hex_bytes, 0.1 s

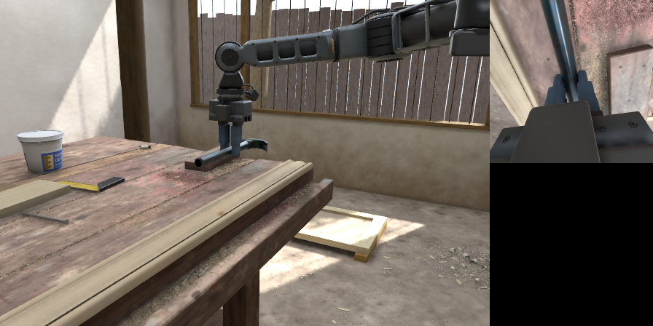R -35 224 962, -1 100 -2, -88 0 48, 21. Camera 289, 0 26 97, 100 0 0

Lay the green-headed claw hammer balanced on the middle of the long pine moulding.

8187FC801800800800FF5
